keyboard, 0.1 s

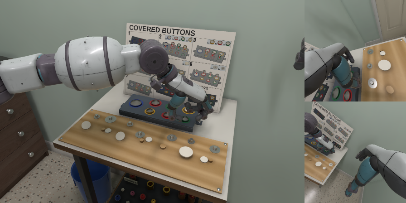R 272 160 307, 0 100 0, 34 0 94, 119, tips 21 -14 152, 30 130 154, 6 130 155. L 119 437 542, 1 100 1, -100 1 -6, 24, tips 24 -27 133, 25 -89 136, 9 -54 92. Camera 486, 0 55 83, 100 1 0

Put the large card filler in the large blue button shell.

L> a5 s22 q2
